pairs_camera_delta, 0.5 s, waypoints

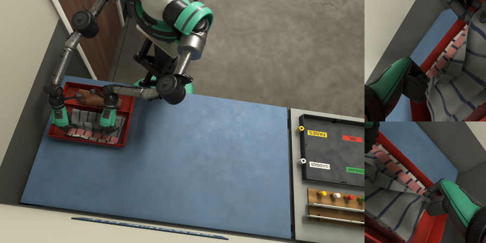R -569 12 1253, -7 26 96, 2 97 -26, 0, tips 14 45 121, 21 54 125, 4 56 124, -12 51 122, -28 53 109. L -370 40 1254, 4 56 83, 32 -79 52, 0, tips 21 -44 80, 17 -48 124, 6 -44 75, -10 -40 66, -22 -39 60. Base. Camera 2083, 7 -36 -93

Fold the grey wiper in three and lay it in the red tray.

R: position x=+0 y=+0 z=-1 thumb thumb_x=+3 thumb_y=+11 thumb_z=-5 index index_x=-1 index_y=-9 index_z=-4 middle middle_x=+0 middle_y=-2 middle_z=-1 ring ring_x=+0 ring_y=+1 ring_z=+0 little little_x=+0 little_y=+1 little_z=+0 | L: position x=-2 y=+1 z=+4 rotation rx=-0.4 ry=-0.6 rz=+0.3 thumb thumb_x=+0 thumb_y=+0 thumb_z=+0 index index_x=+0 index_y=-1 index_z=+0 middle middle_x=+0 middle_y=+0 middle_z=+0 ring ring_x=+0 ring_y=+0 ring_z=+0 little little_x=+0 little_y=+0 little_z=+0 | base forward=+0 left=+1 turn_left=+0.0
